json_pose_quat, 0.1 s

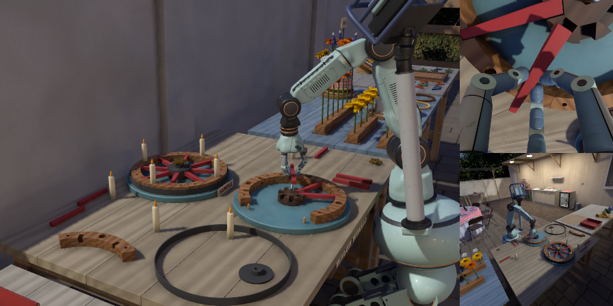R 323 151 87, -5 -11 -99, 92 39 -9, 13, tips 0 -18 147, 9 7 144, -11 7 144. Base. Camera -268 1702 753, 45 -83 -34, -88 -48 1
{"arm": {"position": [0.323, 0.151, 0.087], "rotation": [0.012, 0.550, 0.833, -0.061], "gripper": 0.013, "thumb": [0.000, -0.018, 0.147], "index": [0.009, 0.007, 0.144], "middle": [-0.011, 0.007, 0.144]}, "base": [0.000, 0.000, 0.000]}

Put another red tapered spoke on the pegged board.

{"arm": {"position": [0.324, 0.156, 0.076], "rotation": [0.011, 0.553, 0.831, -0.057], "gripper": 0.000, "thumb": [0.000, -0.007, 0.142], "index": [0.011, 0.000, 0.143], "middle": [-0.013, 0.001, 0.144]}}
